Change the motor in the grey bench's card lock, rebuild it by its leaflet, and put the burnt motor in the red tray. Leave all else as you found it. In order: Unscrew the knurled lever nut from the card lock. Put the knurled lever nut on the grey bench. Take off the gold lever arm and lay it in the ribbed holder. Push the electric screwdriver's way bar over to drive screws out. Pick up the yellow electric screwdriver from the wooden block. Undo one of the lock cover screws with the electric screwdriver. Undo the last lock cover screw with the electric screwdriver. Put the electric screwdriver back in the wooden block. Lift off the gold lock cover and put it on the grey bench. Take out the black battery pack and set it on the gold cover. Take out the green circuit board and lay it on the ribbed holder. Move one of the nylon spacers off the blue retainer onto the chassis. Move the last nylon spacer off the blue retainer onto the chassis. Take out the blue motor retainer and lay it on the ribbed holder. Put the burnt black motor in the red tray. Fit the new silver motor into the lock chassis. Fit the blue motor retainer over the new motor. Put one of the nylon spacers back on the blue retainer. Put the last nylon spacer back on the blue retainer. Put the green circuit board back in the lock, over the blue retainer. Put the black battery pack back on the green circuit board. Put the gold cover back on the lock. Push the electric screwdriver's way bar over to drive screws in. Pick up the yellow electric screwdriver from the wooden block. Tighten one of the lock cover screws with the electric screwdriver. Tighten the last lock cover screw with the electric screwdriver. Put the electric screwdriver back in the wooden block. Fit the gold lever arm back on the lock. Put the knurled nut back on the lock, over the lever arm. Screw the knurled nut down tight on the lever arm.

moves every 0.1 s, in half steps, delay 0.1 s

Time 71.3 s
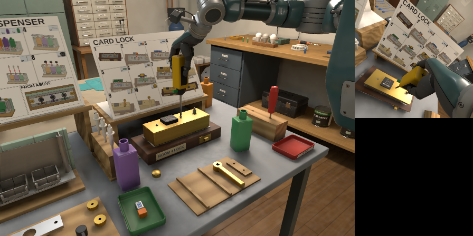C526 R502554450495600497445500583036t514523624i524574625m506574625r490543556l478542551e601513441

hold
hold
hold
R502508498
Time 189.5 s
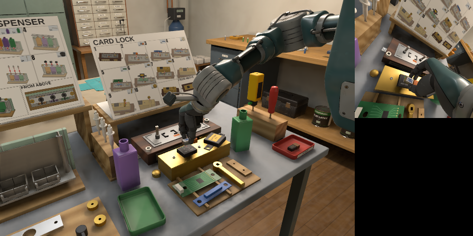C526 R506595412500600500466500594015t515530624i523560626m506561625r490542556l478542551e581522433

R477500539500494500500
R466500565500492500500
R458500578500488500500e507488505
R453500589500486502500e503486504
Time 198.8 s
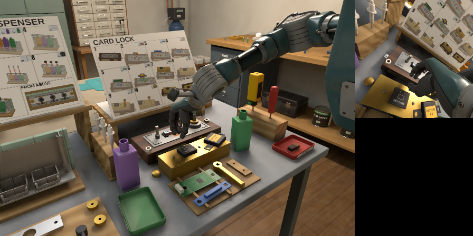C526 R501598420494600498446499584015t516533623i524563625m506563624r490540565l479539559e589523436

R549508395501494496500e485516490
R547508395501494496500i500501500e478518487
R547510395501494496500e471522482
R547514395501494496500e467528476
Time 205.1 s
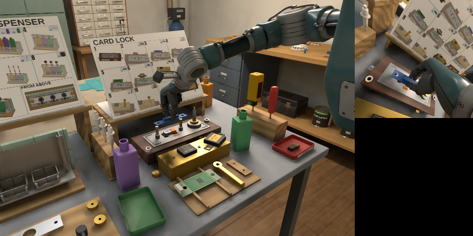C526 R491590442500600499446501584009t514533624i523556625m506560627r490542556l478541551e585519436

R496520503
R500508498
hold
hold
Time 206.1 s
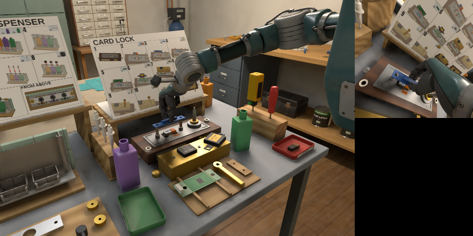C526 R490593444500600500447500585009t514533624i523556625m506560627r490542556l478541551e584521435

hold
R499502496
R499502496
R500502498
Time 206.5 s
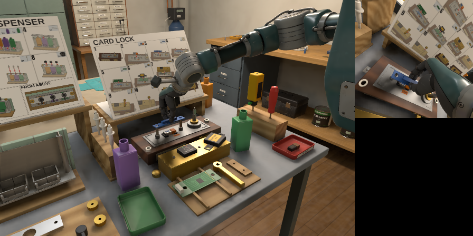C526 R490594444500600500447500585009t513534624i523555625m507560627r490543556l478542551e584521434

R500502498
R500504498
R500506498
R500500498
hold
Rt502515495i499495498m498489494
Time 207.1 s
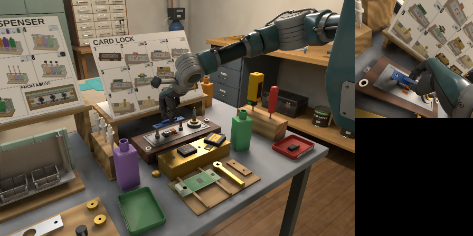C526 R490594444500600500447500585009t513534624i523555625m507560626r490543556l478542551e584522434

hold
hold
hold
R500494498
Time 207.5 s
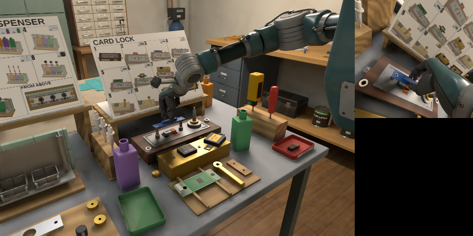C526 R490594444500600500447500585009t513533624i523555625m506560626r490543556l478542551e584522434

R500488498
hold
hold
hold
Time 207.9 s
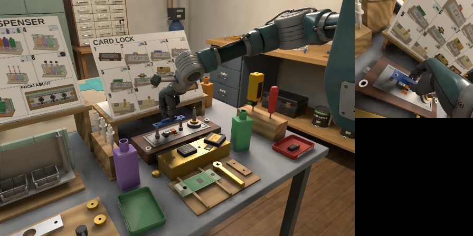C526 R490593444500600500447500585009t513533624i523555625m506560626r490543556l478542551e584521435

hold
R499500496
R499500496500498500500
R499502496
hold
R499502496
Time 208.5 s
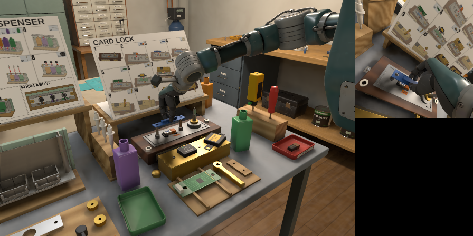C526 R490593444500600500447500585009t513533624i523555625m506560626r490543556l478542551e584521435

R499502496
R500502498
R500502498
R500502498
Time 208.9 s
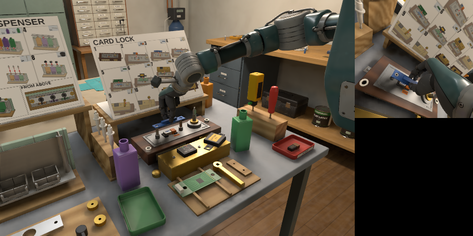C526 R490594444500600500447500585009t513533624i523555625m506560626r490543556l478542551e584522434

R500502498
R500502498
R499504496
R499504496
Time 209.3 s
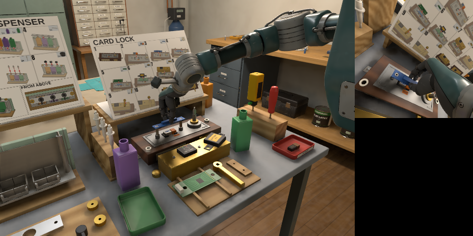C526 R490595444500600500447500585009t513533624i523555625m506560626r490543556l478542551e584522434

R500504498
hold
hold
hold
R500510498
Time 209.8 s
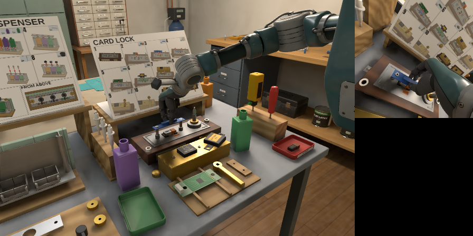C526 R490595444500600500447500585009t513533624i523555625m506560626r490543556l478542551e584523434

R499522496
R499528496
R499526496
R500518498
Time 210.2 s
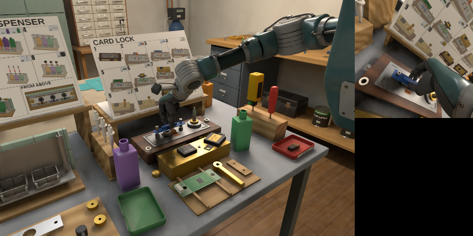C526 R490600443500600500447500585009t513533624i523555625m506560626r490543556l478542551e583525434

R500512498t501515495m500490496
hold
hold
hold
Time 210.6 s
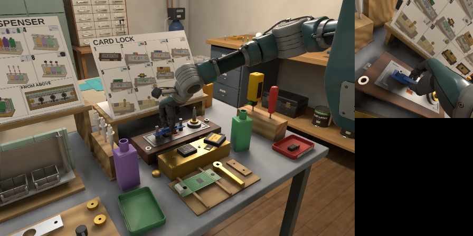C526 R490602444500600500447500585009t513533624i523556625m506560626r490543556l478542551e583527433

Rt500508498i500497499m500495498
Rt500499500i500499500m500500499
Ri500501500m500501500
Rt500498500i500502500m500502500
Rt500498500i500503500m500503501
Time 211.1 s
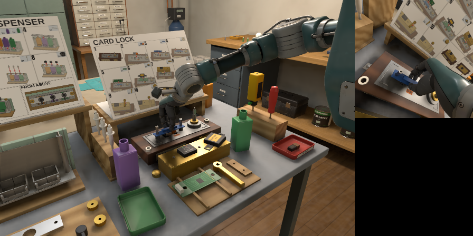C526 R490602443500600500447500585011t513532624i524556626m506560626r490543556l478542551e583527433

Rt500497500i500503500m500504500
Rt501496500i500507500m500505500r500499504l501498502
Rt501498500m500503499r500499503l500499503
Rt501499500r500498507l501498506
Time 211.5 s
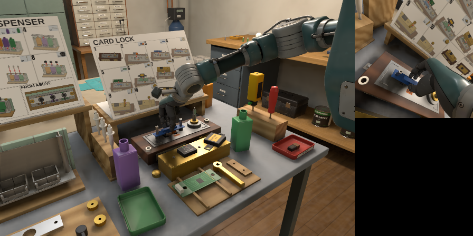C526 R490602443500600500447500585018t513529624i524560625m506564626r490543556l478542551e583527433

Rt501500500i500502500r500499504l500499504
hold
Rr500500502l500500502
R500492498r500500502
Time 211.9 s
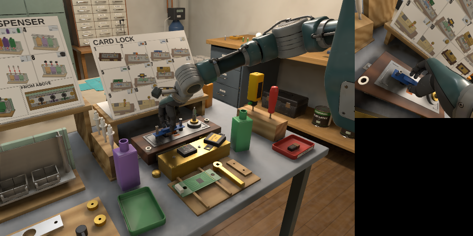C526 R490602444500600500447500585022t515528624i524565625m506566626r490541562l478540557e583527433

R500478498
R500474498r500500502l501500501e501482504
hold
Rl500500501
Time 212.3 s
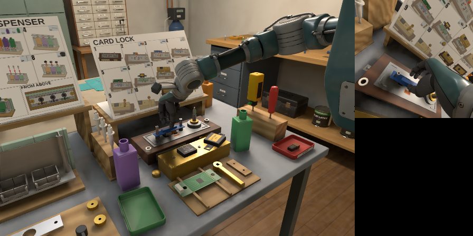C526 R490598444500600500447500585022t515528624i524565625m506566626r490541565l479540558e583525434

R499500496r500499501
hold
R499488492t500497500i500503500m500503500
R494470487
R482460468
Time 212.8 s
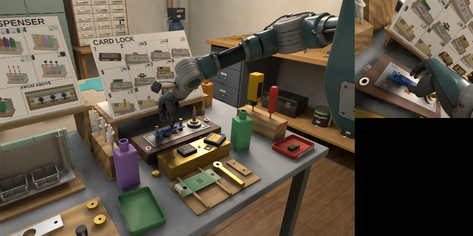C526 R490597443500600500447500585025t515527624i524566625m506567625r490540566l478540559e583524434

R464466442500498500500
R451482422e448496471
R446500412502498500500
R449522416502498500500e448542454
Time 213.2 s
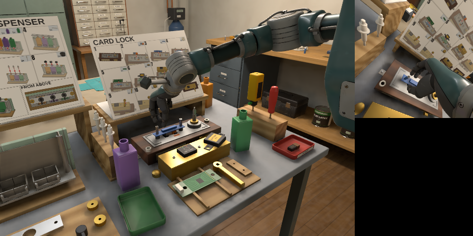C526 R482591431500600500446500584028t515525624i524568625m506568626r490540566l478540559e577522431

R454542427e461580449
R469552448500498500500e476588453
R484550472e493572465
R497536490e501548480
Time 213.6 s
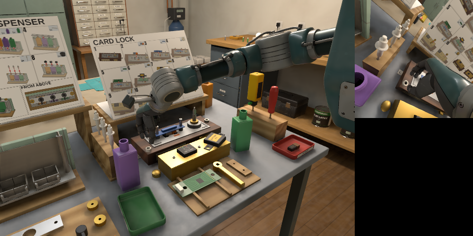C526 R474600418501600500445501583028t515525624i524568625m506568626r490540566l478540559e568534421

R500516498500500502500
hold
hold
R502500500
hold
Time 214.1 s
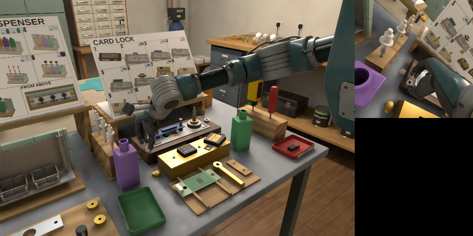C526 R474604418500600500445500583028t515525624i524568625m506568626r490540566l478540559e568540419

hold
R502500500
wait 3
R505508495
R507518495e507522493
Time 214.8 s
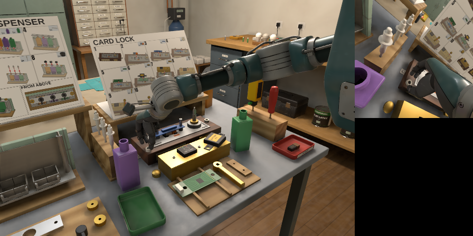C526 R474604418500600500445500583028t515525624i524568625m506568626r490540566l478540559e569540419

R505520495e507528489
R502516498e505524489
hold
hold
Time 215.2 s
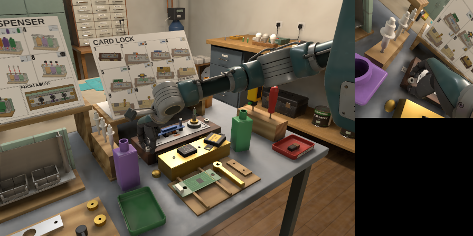C526 R475608417500600500445500583028t515525624i524568625m506568625r490540566l478540559e570544417

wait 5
R499498496t500506500i500495500m500495500
hold
Rt500506500i500495500m500495500
Rt500505500i500495500m500495500
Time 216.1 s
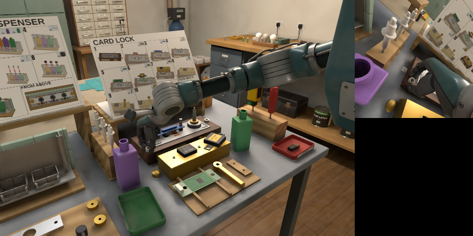C526 R475608417500600500445500583019t515530625i524564625m506564625r490540566l478540559e570545417

Rt500505500i500495500m500495500
Rt500505500i500495500m500495500
Rt500500499i500494500m500500499
R502498498t500504499i500498500m500498499
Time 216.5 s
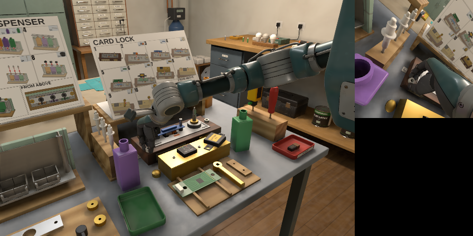C526 R475608417500600500445500583012t515533625i524559626m506561626r490540566l478540559e570545417

R502492498t501509497i499497498m500496498r500501499l501500499
R502482498t501511497r500500497l501500497
R500470498t501509498
R500466498i499496499r500500497
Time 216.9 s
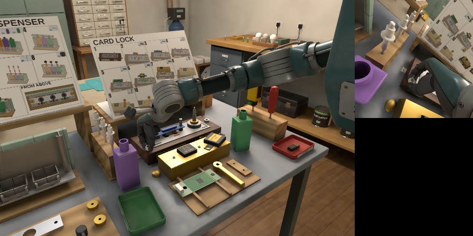C526 R475605417500600500445500583011t515534624i524559625m506560625r490540564l479540557e570544417

R502476500t501508498m500495498r500500497l500500498
Rr500500497l500500498
Rr500500497l500501498
Rt501509497r500500497l500501498
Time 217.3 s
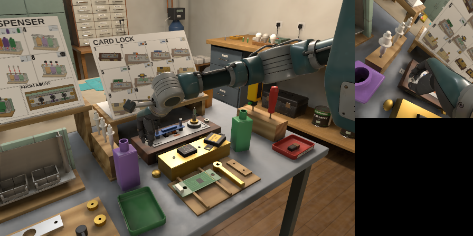C526 R475601417500600500445500583011t515534624i524559626m506560625r490540561l479540555e570543419

R500496498i499495498l500501498
R503480506r500501498l500501498
R507462519l500501498
R514450545t502510497r499501498
